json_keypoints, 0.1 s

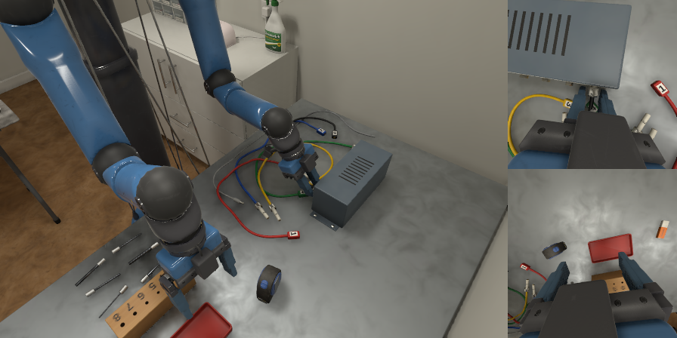R 618 -316 989, 22 -4 -98, -7 -100 3, 94. L 582 104 851, 46 12 -88, -6 -98 -17, 26. Base. Camera 868 -449 1553, -47 52 -71, 77 63 -5
{"right": {"points": [592.4, -310.9, 1105.7, 622.5, -258.9, 987.2, 614.0, -372.6, 990.0]}, "left": {"points": [526.5, 89.4, 956.0, 581.0, 81.2, 846.9, 583.6, 126.6, 854.6]}, "base": [0.0, 0.0, 0.000]}

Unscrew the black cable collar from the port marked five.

{"right": {"points": [592.6, -311.3, 1105.6, 622.7, -259.2, 987.1, 614.3, -372.9, 989.9]}, "left": {"points": [525.8, 46.8, 938.5, 581.3, 85.5, 836.7, 583.3, 123.6, 862.8]}}
